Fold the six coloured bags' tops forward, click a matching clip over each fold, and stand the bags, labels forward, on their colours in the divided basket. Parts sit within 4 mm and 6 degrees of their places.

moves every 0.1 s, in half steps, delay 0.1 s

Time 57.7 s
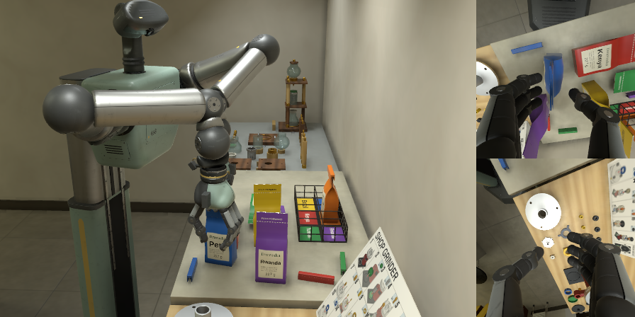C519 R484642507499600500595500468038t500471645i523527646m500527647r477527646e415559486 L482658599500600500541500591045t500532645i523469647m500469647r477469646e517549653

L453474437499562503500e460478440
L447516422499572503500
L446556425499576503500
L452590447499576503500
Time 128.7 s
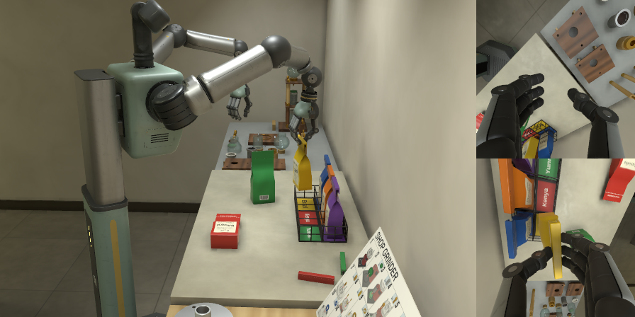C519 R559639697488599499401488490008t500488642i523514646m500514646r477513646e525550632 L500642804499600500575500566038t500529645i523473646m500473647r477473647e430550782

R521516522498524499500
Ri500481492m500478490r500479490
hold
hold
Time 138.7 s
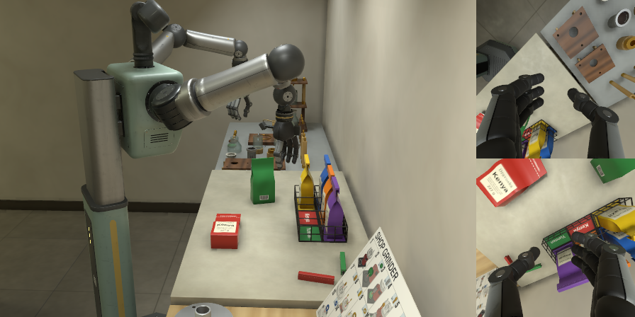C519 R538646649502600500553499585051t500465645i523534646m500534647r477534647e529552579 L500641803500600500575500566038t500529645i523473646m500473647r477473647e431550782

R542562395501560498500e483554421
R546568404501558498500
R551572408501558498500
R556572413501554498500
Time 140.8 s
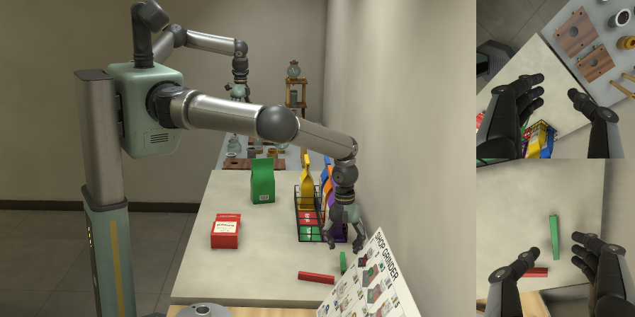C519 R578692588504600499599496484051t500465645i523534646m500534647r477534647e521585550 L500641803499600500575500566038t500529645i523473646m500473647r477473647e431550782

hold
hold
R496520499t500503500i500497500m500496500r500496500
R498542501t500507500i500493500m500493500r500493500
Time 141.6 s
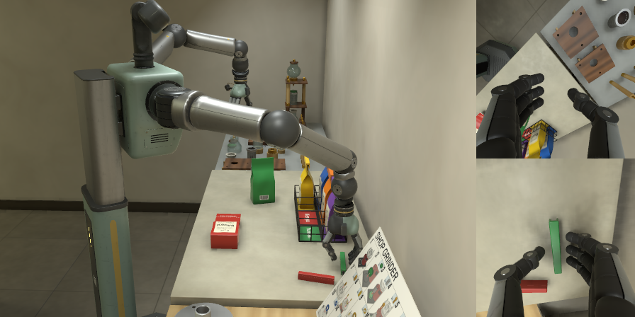C519 R577702588504600499599496484031t500475645i523523646m500523647r477523647e523589553 L501641803499600500575500566038t500529645i523473646m500473647r477473647e431550782

R496508501t500511500i500489500m500489500r500489500
Rt500510497i500495499m500494498r500495498
R500498500t500501500i500499500m500498500r500499500
R500498500t500510496i500495498m500494498r500494498
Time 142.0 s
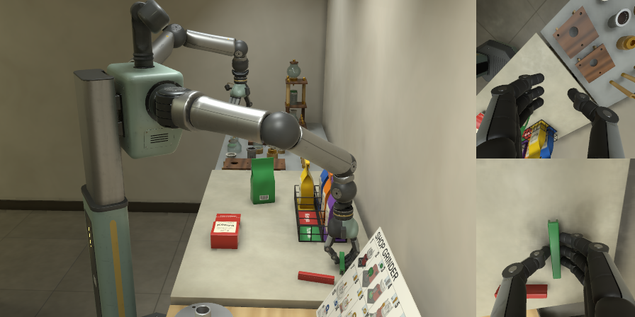C519 R577704588504600499599496484012t500484645i523514646m500514647r477513646e524590554 L500641803499600500575500566038t500529645i523473646m500473647r477473647e431550782

Rt500523489i500487495m500486495r500486495
Rt500534478i500480491m500479490r500479490
Rt500534478i500480491m500479490
Rt500532480i500481492
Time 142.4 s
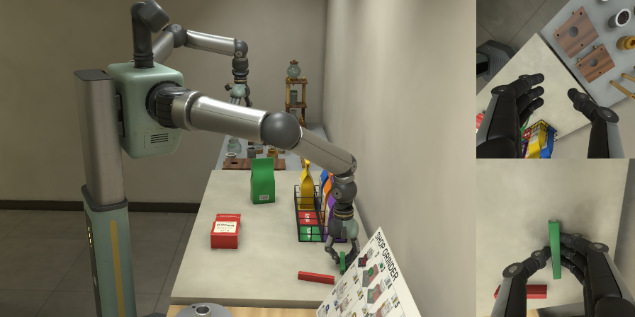C519 R578704588504600499599496484009t500486644i523513646m500513647r477512646e524590554 L500641803499600500575500566038t500529645i523473646m500473647r477473647e431550782

Rt500531481m500480491r500481492
R497496497
hold
R498498499i500482492
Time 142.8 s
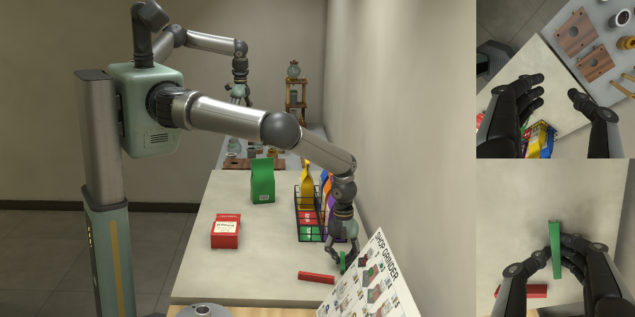C519 R577704588504600499599496484008t500487644i523513646m500513647r477512646e524590554 L500641803499600500575500566038t500529645i523473646m500473647r477473647e431550782

Rt500530482
hold
R495488503500498500500m500481491
R492472506500494500500
R480460520500488500500
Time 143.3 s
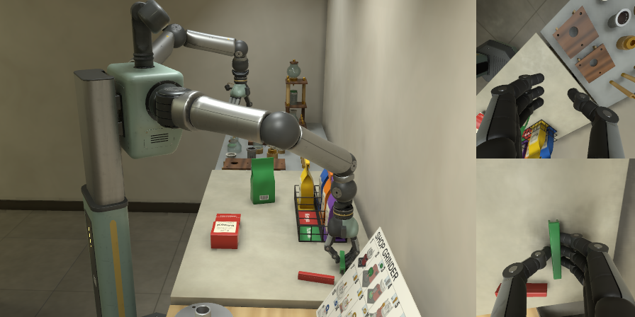C519 R577703588504600499599496485008t500486644i523513646m500513647r477512646e523590554 L500641803499600500575500566038t500529645i523473646m500473647r477473647e431550782

R460456541500480500500e500480494
R444448566500472500500e499476498
R433444582499466502500e506474508
R431440590499462502500
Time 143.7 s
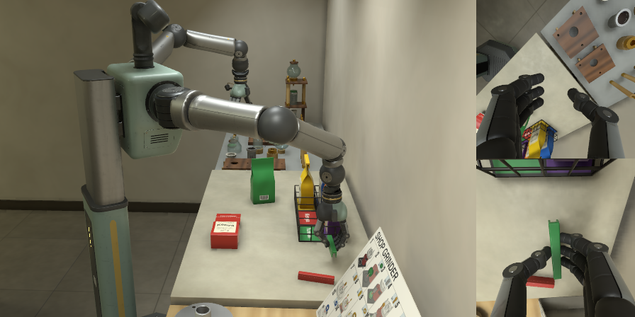C519 R568693599504600500600496502008t500487644i523513646m500513647r477512646e522586551 L500641803499600500575500566038t500529645i523473646m500473647r477473647e431550782

R432438596499456502500
R438440595499456502500
R441440598499454502500
R448438604501452502500e534466567
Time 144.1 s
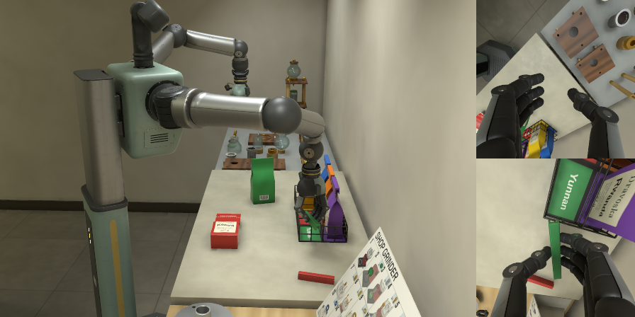C519 R555680620503600501594497533008t500487644i523513646m500513647r477512646e525581556 L500641803499600500575500566038t500529645i523473646m500473647r477473647e431550782

R453438608501448502500e535458579
R459440609500448500500e533454587
R463444610500448500500e528446600
R466448613502448501500t500529483e521446603
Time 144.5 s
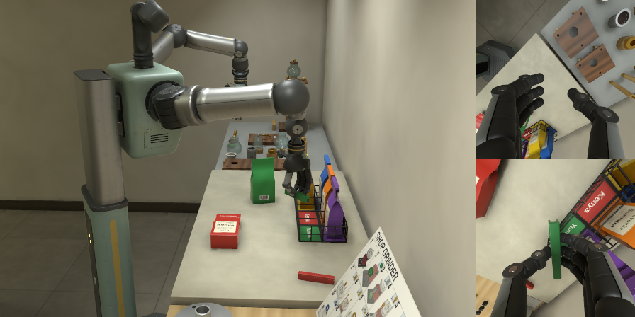C519 R546667643502600502575497566008t500487644i523513646m500513647r477512646e532572571 L500641803499600500575500566038t500529645i523473646m500473647r477473647e431550782

R469454612502450501500e515460603
R467458618502450501500e511470608
R464464617502450501500e504476611
R460470622502450499500e498478613
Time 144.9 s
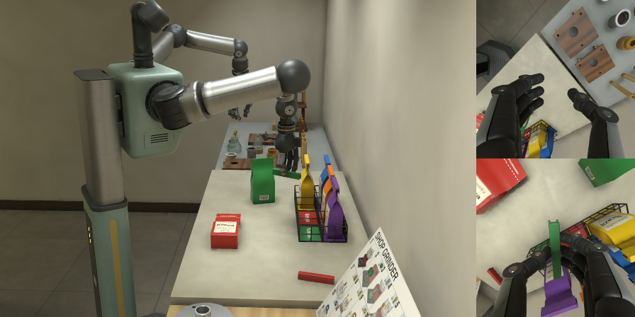C519 R539658668501600503545497589008t500486644i523513646m500513647r477512646e535563593 L500641803499600500575500566038t500529645i523473646m500473647r477473647e431550782

R459476619502454499500e489484613
R457480619502456499500e481486615
R455484618504458499500e475494613
R453486618504460499500e466496613
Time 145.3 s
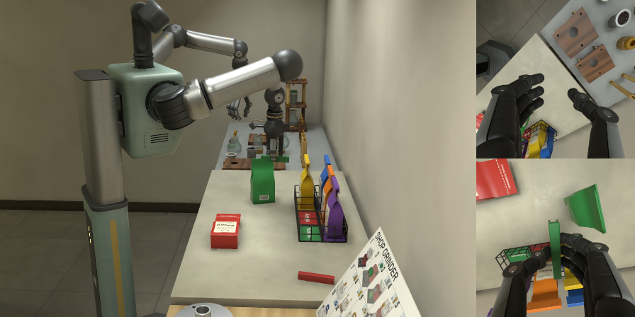C519 R530653695501600504512496599008t500487644i523513646m500513647r477512647e533558618 L500642804499600500575500566038t500529645i523473646m500473647r477473647e430550782

R454492614502464499500e459498611
R457496601502468499500e456500598
R466502576502474499500
R477502548502482499500
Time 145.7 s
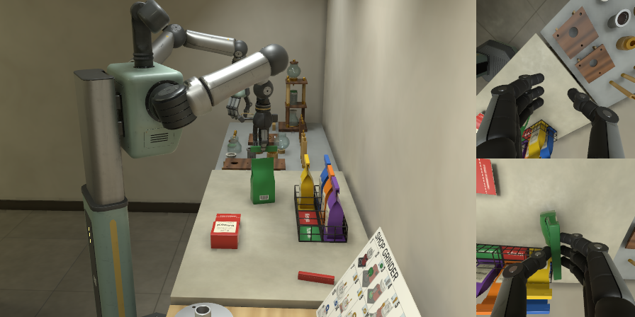C519 R521652719500600505486495599008t500487644i523513646m500513647r477512647e524557641 L500642804500600500575500566038t500529645i523473646m500473647r477473647e430550782

R492500516502492501500
hold
hold
hold
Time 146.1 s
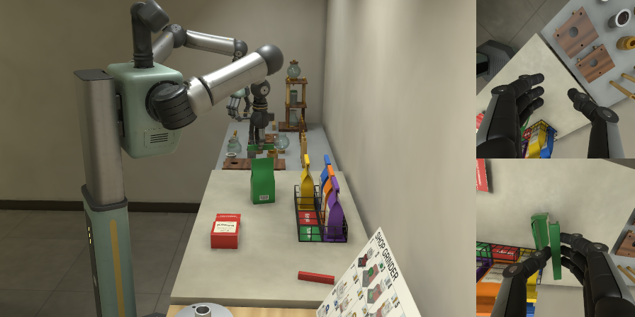C519 R519653723499600506480494598008t500487644i523513646m500513647r477512647e521558647 L500641803499600500575500566038t500529645i523473646m500473647r477473647e431550782

hold
hold
R499500496
hold
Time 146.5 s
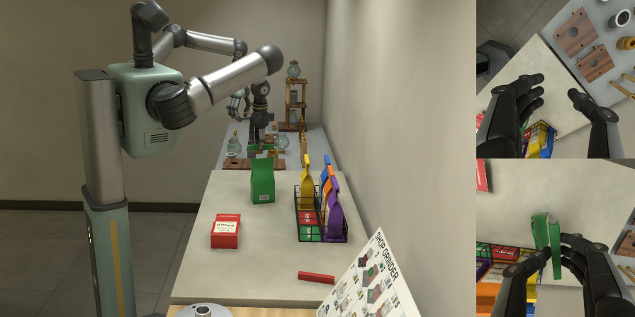C519 R519653723499600506480494598008t500487644i523513646m500513647r477512647e521558647 L500641804500600500575500566038t500529645i523473646m500473647r477473647e430550782

hold
hold
Rt500528484r500481491
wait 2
R501502482502500499500
R503506466502498499500
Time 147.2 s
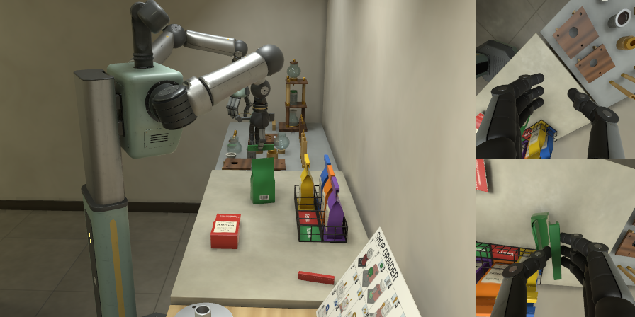C519 R519653723499600506480494598008t500486644i523513646m500513647r477512647e521558647 L500641804500600500575500566038t500529645i523473646m500473647r477473647e431550782

R505508458502498499500
R504510460
R503512472502500501500
R500512485502500501500
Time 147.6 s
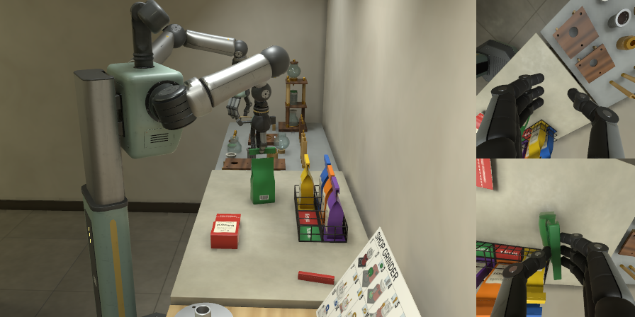C519 R520655716500600508479493597008t500486644i523513646m500513647r477512647e526558640 L500641803499600500575500566038t500529645i523473646m500473647r477473647e431550782

R500514494
R499516496
R499518496
R499520498
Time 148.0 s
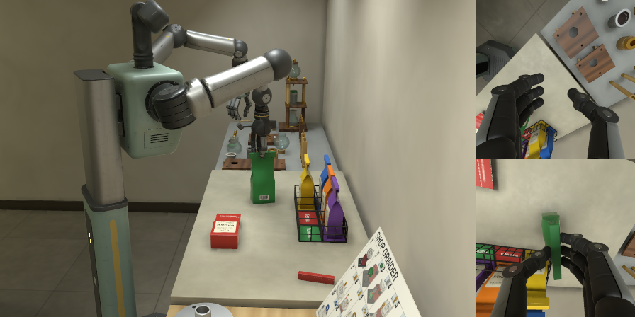C519 R520658714500600508479492597008t500486644i523513646m500513647r477512647e527561638 L500641804500600500575500566038t500529645i523473646m500473647r477473647e430550782

R499524498
R499524498
R499522498
R499524498
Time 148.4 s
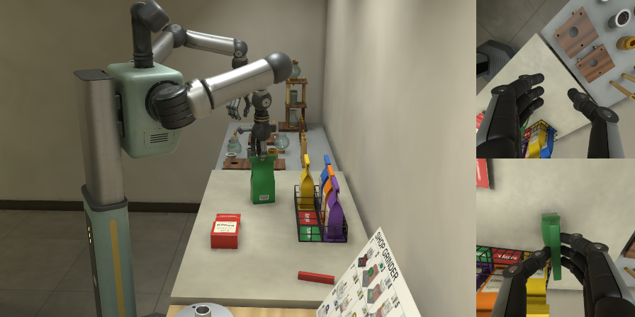C519 R520662714500600509479491597008t500486644i523513646m500512646r477512646e528563639 L500641803500600500575500566038t500529645i523473646m500473647r477473647e431550782

Rt500532480
Rt500533479i500481492m500480491r500480491
Rt500534478m500479491
R499522496t500534477i500480491m500479490r500479490
